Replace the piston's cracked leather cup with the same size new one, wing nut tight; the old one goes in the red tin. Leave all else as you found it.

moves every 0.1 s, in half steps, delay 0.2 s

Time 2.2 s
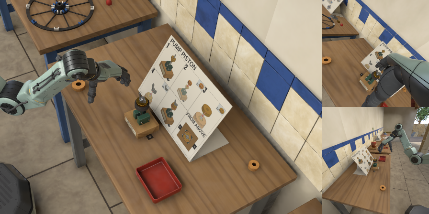C552 R464798502500600500568500573115t519487648i527625649m505626650r484626645e387800489

hold
B504500496
B515500486
B528499472
R506504504 B539499461
R506504502 B547498455
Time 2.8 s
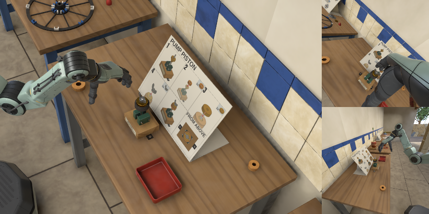C552 R468797498501600500571499570115t519487648i527625649m505626650r484626645e391800489

B550498451
R499500496 B548498452
B542498459
R498498498 B532499468
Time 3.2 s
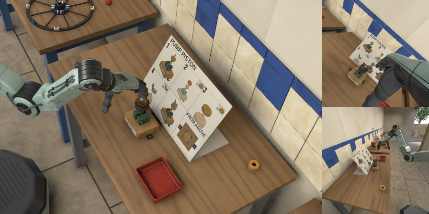C552 R481798488500600500579500561115t519487648i527625649m505626650r484626645e401800489

B519499482
R497496503
R494496502
hold
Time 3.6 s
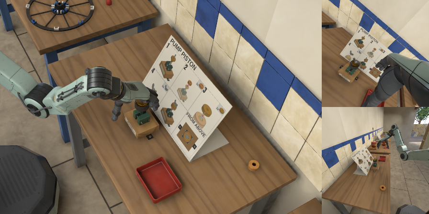C552 R489798480500600500584500554115t519487648i527625649m505626650r484626645e410800487

hold
hold
hold
hold
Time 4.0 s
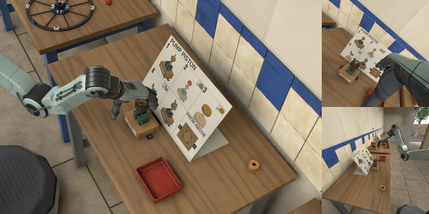C552 R488798480500600500584500554115t519487648i527625649m505626650r484626645e410800488

hold
R500492500e500492500
R501478502e500478500
R500462500e500464500
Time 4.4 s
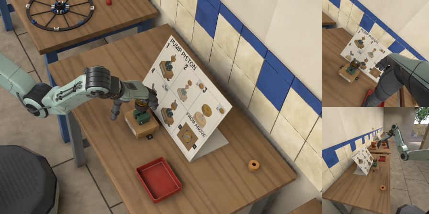C552 R488798480500600500584500554115t519487648i527625649m505626650r484626645e410800488

R498454501e502456499
R498454501e502456499
R500464500e498462501
R502482499e498476501
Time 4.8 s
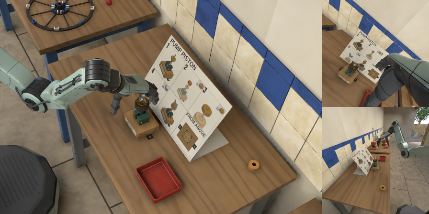C552 R488789480500600500584500554115t519487648i527625649m505626650r484626645e411793488

R500496500
hold
hold
hold
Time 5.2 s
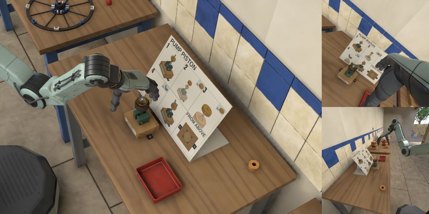C552 R488786480500600500584500554115t519487648i527625649m505626650r484626645e410788488

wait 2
Ri501500500m501500500r500488501
Ri502500500m502500500r500451492
Ri503500500m502500500r501430465
Rm502500500r503440438
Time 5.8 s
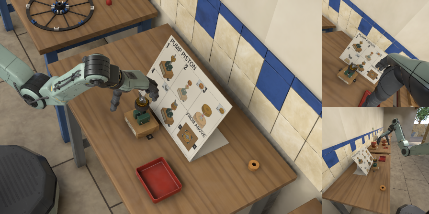C552 R488785480500600500584500554115t519487648i528625649m506626650r484618646e410788488

Rr502472445
hold
hold
R504504505500498500500i500499500r500500498
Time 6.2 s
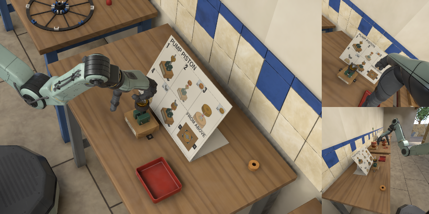C552 R488785480500600500584500554115t519487647i530625649m508626650r486548584e410788488

R518524535500486500500t500504501i500494501m500496500
R532546564500472500500t500507501i500491501m500493500
R538558579500468500500t500510501i500489500m500490500
R539558581500468500500t500510500i500489500m500489500
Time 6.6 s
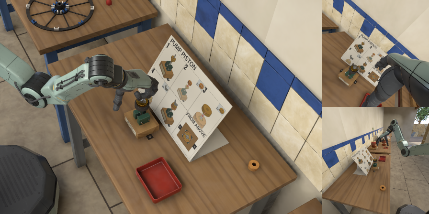C552 R491789485500600500580500561114t520489648i530621650m508623650r487548580e411788489

R538556579500466500500t500510500i500490500m500489500
R537556575499468498500t500510500i501490500m500489500
R537556575499468498500t500511500i500490500m500489500
R537552573499470498500t500511500i500489500m500489500
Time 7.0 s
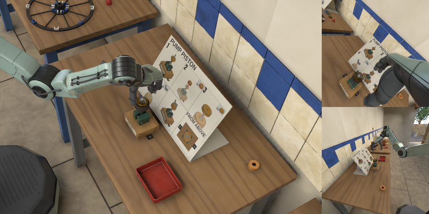C552 R500802503499600500561500579087t520502649i530607650m508610650r487548580e415788499

R523530546501482498500t500511500i500489500m500489500
R506510515t500510500i500495500m500490500
Rt500503500i500496500m500495500
R497498497500500500500t500502500m500497500
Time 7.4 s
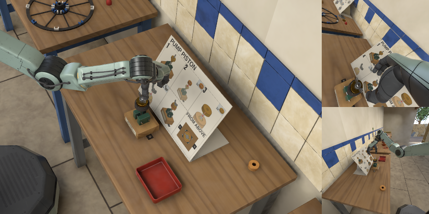C552 R506811515500600500547500588060t520516649i531593650m508596650r487548580e419785506

R499500498t500503500
Rt500506499i500497499m500496499r500500499
R498502501t500501500i501500500m500499500
R481516505t500502500i500499500m500499500
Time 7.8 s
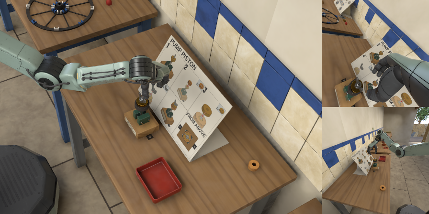C552 R505811515500600500547500588052t520520649i530591650m508591650r487548580e419785506

R464534512t500499500i500501500m500501500
R464542514
R474540511i500501500
R485536506500500500500
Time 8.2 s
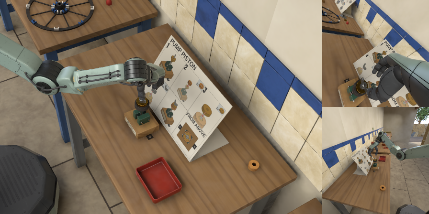C552 R500816517500600500547500588049t520522648i531590650m508590650r487548579e415791507

R497532503
R510520499
R520506499
R523498502
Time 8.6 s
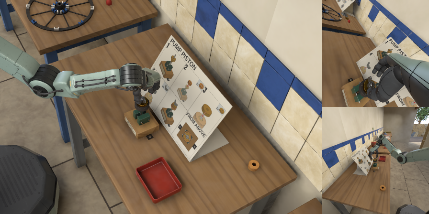C552 R498824518500600500547500588050t520521648i531591650m508590649r487548579e411798508

R521500502
R515498502
Rt497502500
hold
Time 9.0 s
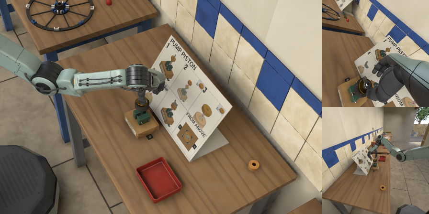C552 R503824518500600500547500588052t522520648i531591650m508590649r487548579e414794508

Rt497503500
hold
R503500503t497504500
R510500508
